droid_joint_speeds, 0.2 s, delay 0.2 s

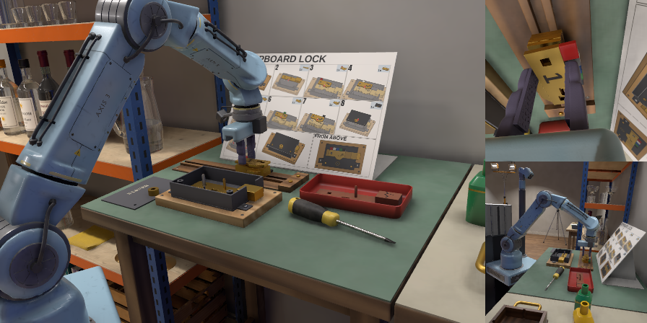R joints -18 33 9 88 -25 69 69, 563 225 51, 0 0 -100, 86 51 0, 29. Torso joints 385. Base. Camera 124 -684 375, 40 86 -32, 90 -44 -7

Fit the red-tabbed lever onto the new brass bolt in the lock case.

[0.09, -0.51, 0.01, 0.72, 0.16, -0.25, 0.04, 0.99, 0.000, 0.000, 0.000, 0.00]
